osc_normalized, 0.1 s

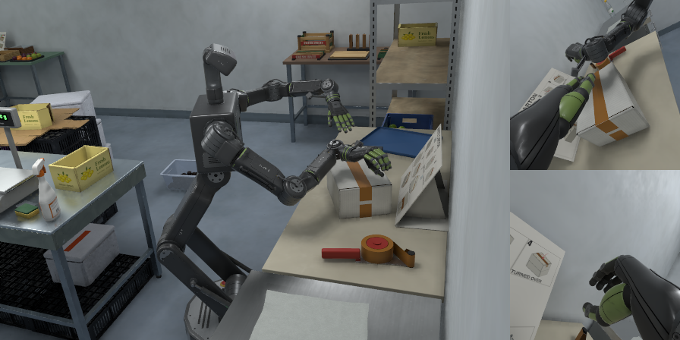R 637 -207 1028, 54 -61 -58, 38 -43 82, 30, tips 15 24 124, 21 69 126, 4 70 125, -12 70 121, -28 71 109. L 511 192 1029, 3 -22 -97, -18 96 -22, 30, tips 55 -104 74, 27 -144 97, 4 -154 102, -18 -145 98, -40 -123 85. Base. Camera 280 -1867 1845, -6 90 -42, 100 3 -9

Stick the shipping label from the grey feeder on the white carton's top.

[0.001, 0.003, 0.000, 0.000, 0.000, 0.000, 0.37, 0.000, 0.000, 0.000, 0.000, 0.000, 0.000, 0.000, 0.000, 0.000, 0.000, 0.000, 0.000, 0.000, 0.000, 0.000, 0.001, 0.003, -0.001, 0.000, 0.000, 0.000, 0.38, 0.000, 0.000, 0.000, 0.000, 0.000, 0.000, 0.000, 0.000, 0.000, 0.000, 0.000, 0.000, 0.000, 0.000, 0.000, -0.043, 0.166, 0.080]
